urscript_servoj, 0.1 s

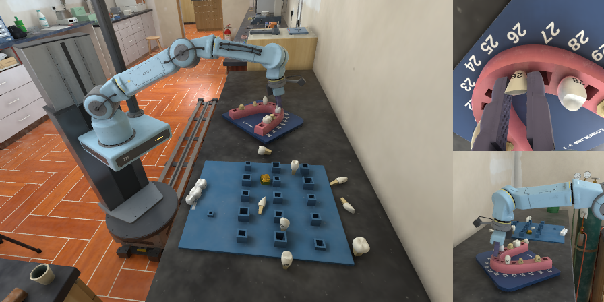R joints -42 61 -22 41 -1 83 142, 652 427 64, 13 12 -98, 66 -75 -1, 15. Torso joints 451. Camera 1017 -368 491, -51 61 -61, 79 61 -6
servoj([-0.7392, 1.0691, -0.3865, 0.7175, -0.0226, 1.4515, 2.4798])
rq_move(201)
set_torso([0.451])

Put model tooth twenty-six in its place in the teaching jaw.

rq_move(254)
